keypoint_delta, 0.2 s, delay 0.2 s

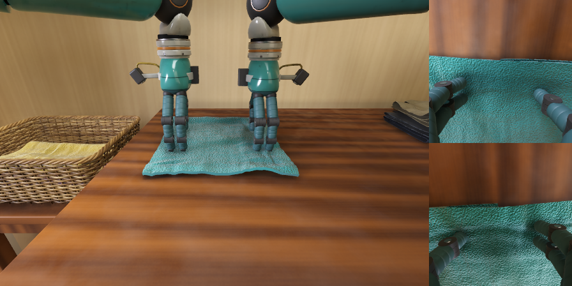R 93 155 396, 1 100 1, 0 1 -100, 88, tips 0 -53 146, 12 52 147, -12 52 147. L -71 151 394, 1 100 2, 0 -2 100, 88, tips 0 53 146, 12 -52 147, -12 -52 147. Base. Head 0 24. Camera 957, 0 41 91, 100 0 0

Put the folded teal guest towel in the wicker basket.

R500501500500501484500501518t500510500i500490500m500491500 L500501500500500505500500496t500499500i500500500m500500500
